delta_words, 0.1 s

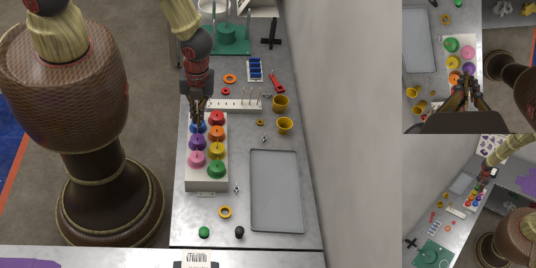R -15 896 777, 0 100 1, -100 0 5, 1. Camera 1093, 0 78 62, 100 0 0

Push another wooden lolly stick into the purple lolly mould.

R down 7 near 1 close 1
